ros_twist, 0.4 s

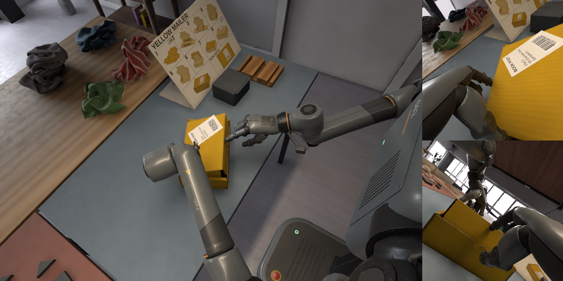R 455 -79 103, 52 29 -81, 70 39 59, 26, tips 21 25 124, 28 91 127, 6 44 75, -13 40 67. L 572 78 76, -24 -19 -95, -90 41 15, 68, tips 17 12 121, 29 -101 125, 6 -44 75, -13 -40 67. Base. Camera 230 311 794, 37 -41 -83, -83 -55 -10

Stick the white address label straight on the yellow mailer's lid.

right_twist: {linear: {x: -0.029, y: -0.018, z: 0.009}, angular: {x: 0.00, y: 0.00, z: 0.00}}
right_gripper: {position: 0.032}
right_thumb: {thumb_x: 0.000, thumb_y: 0.000, thumb_z: 0.000}
right_index: {index_x: 0.000, index_y: 0.000, index_z: 0.000}
right_middle: {middle_x: 0.000, middle_y: 0.000, middle_z: 0.000}
right_ring: {ring_x: 0.000, ring_y: 0.000, ring_z: 0.000}
left_twist: {linear: {x: 0.000, y: 0.000, z: 0.000}, angular: {x: 0.00, y: 0.00, z: 0.00}}
left_gripper: {position: 0.053}
left_thumb: {thumb_x: 0.000, thumb_y: 0.000, thumb_z: 0.000}
left_index: {index_x: 0.000, index_y: 0.000, index_z: 0.000}
left_middle: {middle_x: 0.000, middle_y: 0.000, middle_z: 0.000}
left_ring: {ring_x: 0.000, ring_y: 0.000, ring_z: 0.000}
cmd_vel: {linear: {x: 0.000, y: 0.000}, angular: {z: 0.000}}
